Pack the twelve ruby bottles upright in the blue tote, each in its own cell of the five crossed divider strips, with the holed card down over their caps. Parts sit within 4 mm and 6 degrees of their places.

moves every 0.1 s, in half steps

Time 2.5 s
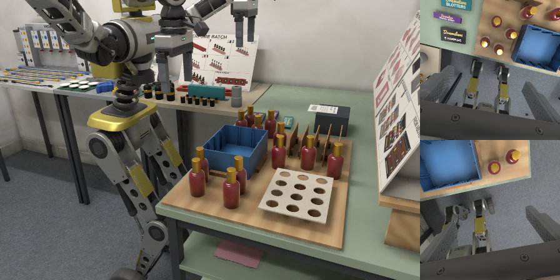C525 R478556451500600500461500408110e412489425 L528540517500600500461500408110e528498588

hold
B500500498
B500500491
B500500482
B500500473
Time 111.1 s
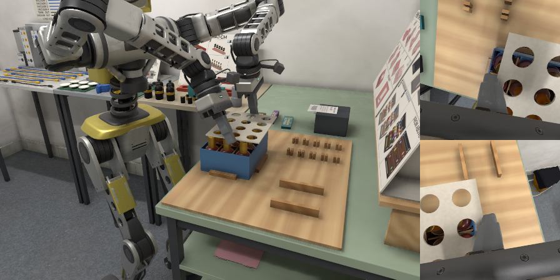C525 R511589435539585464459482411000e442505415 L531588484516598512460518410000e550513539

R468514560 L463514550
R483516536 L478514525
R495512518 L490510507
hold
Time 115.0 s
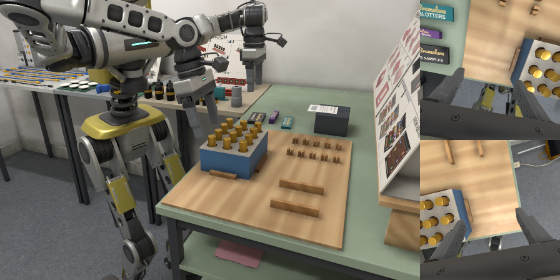C525 R497575423524597490459500409080e419501405 L536574509504600498459500409080e543522581

hold
hold
hold
hold
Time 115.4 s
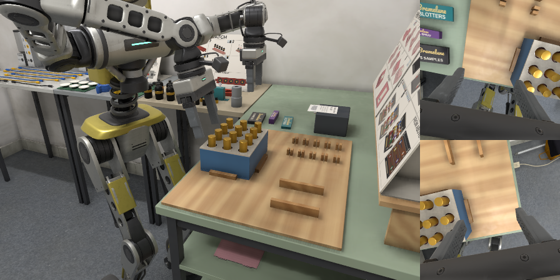C525 R497575423524597490459500409080e419501405 L536574508504600498459500409080e543522581

hold
hold
hold
hold
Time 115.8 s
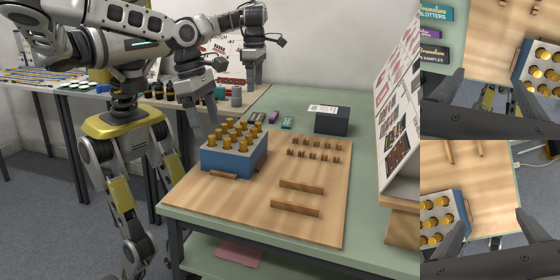C525 R497575423524597490459500409080e419501405 L536574508504600498459500409080e543522581

done
